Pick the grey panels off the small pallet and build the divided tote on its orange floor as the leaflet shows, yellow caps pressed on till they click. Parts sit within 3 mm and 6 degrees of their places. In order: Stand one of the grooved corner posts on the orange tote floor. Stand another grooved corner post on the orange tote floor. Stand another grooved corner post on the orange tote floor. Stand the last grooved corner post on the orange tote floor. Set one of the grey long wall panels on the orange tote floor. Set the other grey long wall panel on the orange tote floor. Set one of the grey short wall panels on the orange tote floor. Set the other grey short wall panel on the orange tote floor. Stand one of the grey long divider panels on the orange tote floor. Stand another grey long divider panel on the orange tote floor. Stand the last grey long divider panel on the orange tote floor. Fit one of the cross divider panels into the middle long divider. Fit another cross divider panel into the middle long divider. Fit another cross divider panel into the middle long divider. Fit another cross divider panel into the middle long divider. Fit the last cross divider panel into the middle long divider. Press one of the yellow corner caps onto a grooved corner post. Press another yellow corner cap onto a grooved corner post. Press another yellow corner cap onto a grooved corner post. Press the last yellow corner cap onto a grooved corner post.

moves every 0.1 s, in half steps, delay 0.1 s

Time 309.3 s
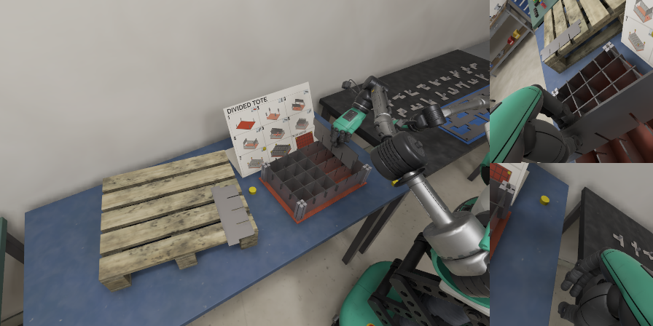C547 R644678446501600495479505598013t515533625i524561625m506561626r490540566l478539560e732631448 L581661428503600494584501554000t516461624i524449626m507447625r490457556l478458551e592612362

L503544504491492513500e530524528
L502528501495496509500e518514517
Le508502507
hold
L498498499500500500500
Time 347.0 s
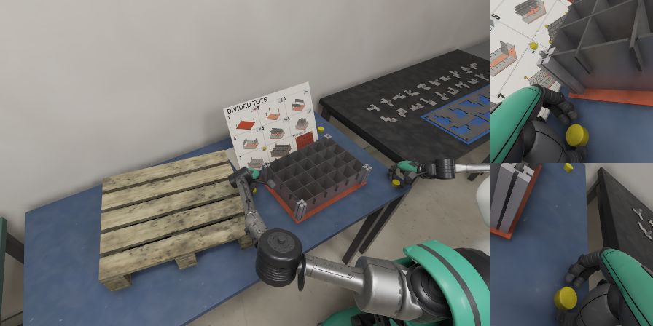C547 R654710422499600503475497597037t515523624i524575625m506575625r490540565l479539559e743644376 L503710412501600503475503403037t516477624i523426625m506425625r490460565l479461559e517640312

Rt500502500i500498500m500498500 L501500498t500499500i500503500m500503500
R500500500i500496500m500495500 Lt500496500i500505500m500505500
Rt500505500i500496500 Li500505500m500505500
Rt500504500i500496500m500495500 Lt500496500i500505500m500505500
Rt500504500i500496500m500495500 Li500505500m500505500
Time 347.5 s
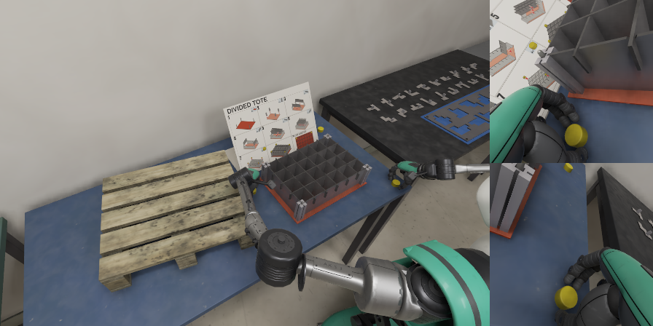C547 R654710422498600503475496597034t515523624i524572625m506571625r490540566l479539560e743644376 L503710412501600503475503403034t515478624i523430625m506429625r490460566l478461560e517640312

Rt500503500i500496500m500495500 Lt500497500i500505500m500505500
Rt500504500i500496500m500495500 Lt500497500i500505500m500505500
Rt500501500i500496500m500498500 Lt499501500i500505500m500505500
Rt500499500i500496500m500501500 Lt500497499i500502499m500502499
Rt500504499i500499500m500497499 Lt501488497i499504498m500504497r500500498l500500498
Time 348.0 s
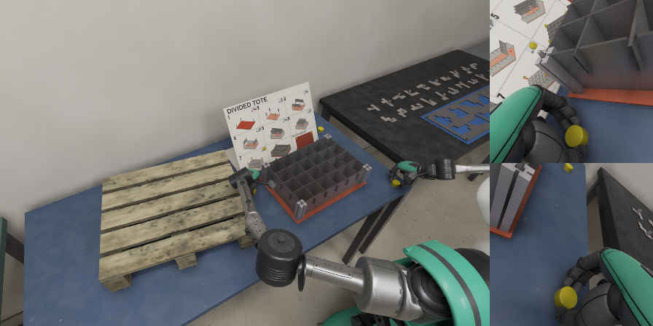C547 R654710422498600503475496597025t515526625i524567625m506566626r490540566l479539560e743644376 L503710412501600503475503403026t515476624i524436626m506436626r490460566l478461560e517640312

Rt501514497i499496499m500493498r500500498l500500498 Lt502479495i499507498m500507497r500500497l501500497
Rt501517495i499495498m500492497r500500497 Lt502478494i499509497m500509496r500500497
Rt501515496i499494498l501500497 Li499510497r500500497l501499497
Rt501515496i499493498m500491497r500500497 Li498511496m499511496r500500497
Ri499492498r500500497l501501498 Lt501480494i498511497r500500497l501500498
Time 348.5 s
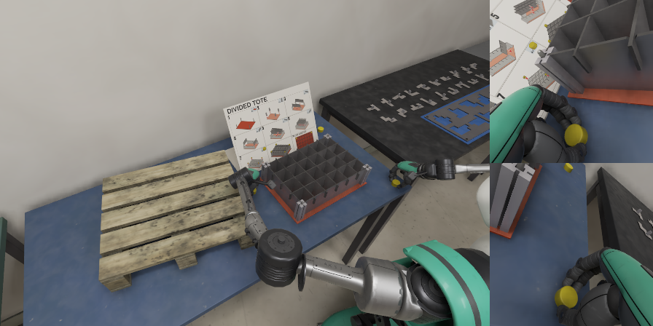C547 R654710422498600503475496597023t516528624i524566625m506565625r491540564l479539557e743644376 L503710412501600503475503403022t516473624i524437625m506436625r490460563l479461556e517640312

Rt501515496l500500498 Lr500500497l500500498
Rt501516496r499500497l500500498
R500492500t501517495l500500498 L500490500r500499497l500500498
R500456500i499492498m500491496r500501497l500501498 L500452500
R500414500t501518495l500501498 L500410500l500499498e498468487
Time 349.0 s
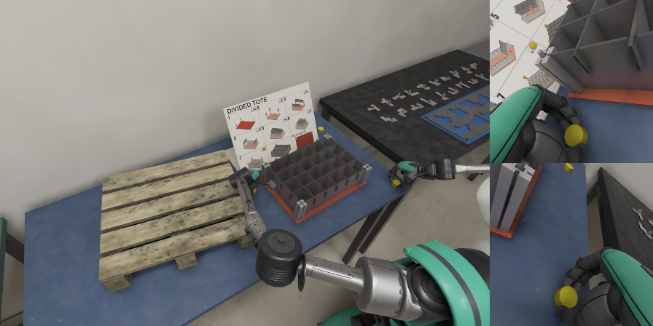C547 R654709422498600503475496597022t516528624i524565625m506565625r490540559l479540554e743644376 L503710412501600503475503403022t516474624i524437625m505437625r490460558l479460553e517640312

R501392498t501519495i498491498m499490496r500501498l500501498 L500386500
R500390500t501520494i498491497m499489496 L501386498m500509497r499499499l500499499
R495398502498502499500t501521494i498490497r499501499l500501499 L505400496497496501500
R486408501498506499500 L509416491497490501500
R468430500500512500500r500501499e463464525 L518440487500482500500m500510496r500498499l500499500
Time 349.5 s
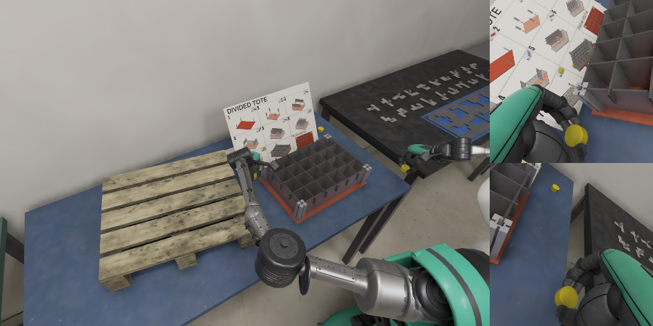C547 R654685422498600504476496597022t516528624i523565625m506565625r490542557l478541551e744636375 L504685412501600503476503403022t516474624i524437625m505436625r490458556l478459551e517633308

R449452501500520500500 L523458483500474500500
R430472502500528500500 L528474479500470500500
R417488505500534500500 L531486476498466499500
R412496506500538500500 L534494475498464499500
R410500505500538500500 L537496475500462500500
